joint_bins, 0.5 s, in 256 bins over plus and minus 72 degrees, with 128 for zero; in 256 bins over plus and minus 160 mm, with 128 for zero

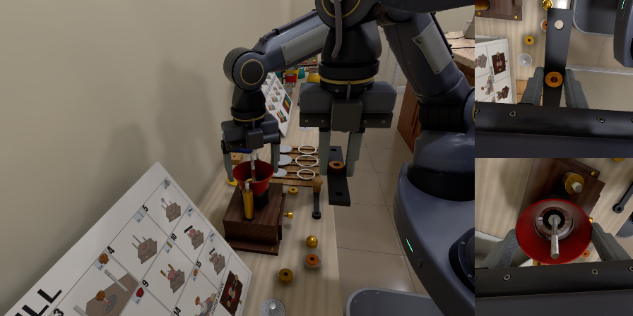R joints -40 50 -14 67 -7 74 95, 516 41 961, 0 0 -100, -89 -46 0, 92. L joints -25 3 -1 104 -19 81 -62, 355 168 1062, 0 0 -100, -100 -1 0, 26. Torso joints 461. Base. Camera 394 531 1285, 26 -83 -50, -96 -25 -9

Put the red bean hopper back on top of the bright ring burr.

128 129 128 129 128 126 128 196 128 128 128 128 128 128 128 34 128 128 128 128
